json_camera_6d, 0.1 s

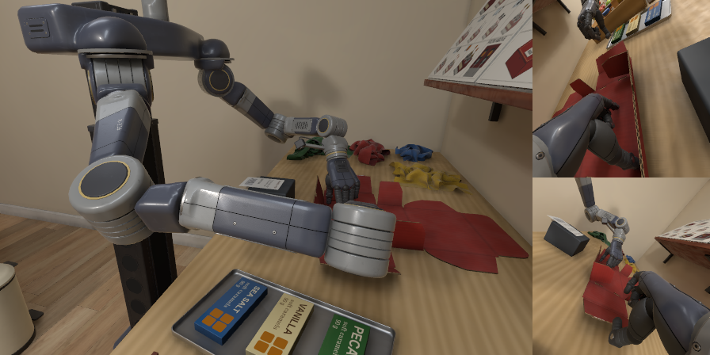R 154 125 539, 15 69 71, 32 -71 62, 30, tips 16 16 107, 16 78 107, 6 44 74, -10 41 66, -21 39 60. L 194 88 827, 1 94 35, -13 -35 93, 67, tips 15 8 123, 15 -104 124, 6 -44 74, -10 -41 66, -21 -39 60. Base. Camera 378, -1 -94 -34
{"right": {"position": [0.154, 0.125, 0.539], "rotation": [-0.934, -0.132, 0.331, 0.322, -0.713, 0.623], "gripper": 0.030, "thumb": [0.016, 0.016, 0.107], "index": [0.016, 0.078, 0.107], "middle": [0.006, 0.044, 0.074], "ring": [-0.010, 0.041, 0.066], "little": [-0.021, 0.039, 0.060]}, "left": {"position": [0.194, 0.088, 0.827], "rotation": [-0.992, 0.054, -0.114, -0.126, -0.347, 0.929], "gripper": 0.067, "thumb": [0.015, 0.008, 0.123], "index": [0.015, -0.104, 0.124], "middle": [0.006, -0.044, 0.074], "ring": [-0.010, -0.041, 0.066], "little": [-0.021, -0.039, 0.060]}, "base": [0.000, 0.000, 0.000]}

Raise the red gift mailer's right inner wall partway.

{"right": {"position": [0.161, 0.145, 0.544], "rotation": [-0.966, -0.087, 0.243, 0.220, -0.772, 0.596], "gripper": 0.031, "thumb": [0.016, 0.015, 0.107], "index": [0.016, 0.079, 0.107], "middle": [0.006, 0.044, 0.075], "ring": [-0.010, 0.041, 0.066], "little": [-0.021, 0.039, 0.060]}, "left": {"position": [0.193, 0.102, 0.835], "rotation": [-0.992, 0.048, -0.116, -0.126, -0.340, 0.932], "gripper": 0.052, "thumb": [0.018, 0.005, 0.124], "index": [0.015, -0.106, 0.123], "middle": [0.006, -0.044, 0.075], "ring": [-0.010, -0.041, 0.066], "little": [-0.021, -0.039, 0.060]}, "base": [0.000, 0.000, 0.000]}
